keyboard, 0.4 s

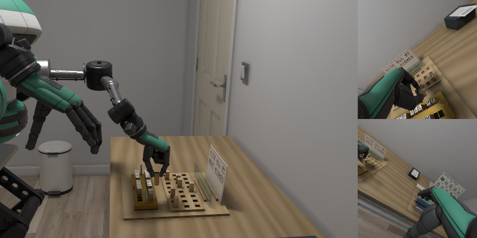R -206 240 682, 0 100 0, 99 0 11, 96, tips 15 -12 123, 21 106 124, 4 106 125, -13 107 122, -28 104 102. L -47 468 1098, 2 100 0, -98 2 -18, 2, tips 15 -34 124, 16 -58 125, 7 -44 65, -9 -41 57, -21 -41 52. Base. Camera 579, 1 26 97, 100 -4 0

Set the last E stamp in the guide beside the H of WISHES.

L> a45 f23 s2 x2 middle 0 -1 -1 ring -1 0 0 little 0 -1 -1
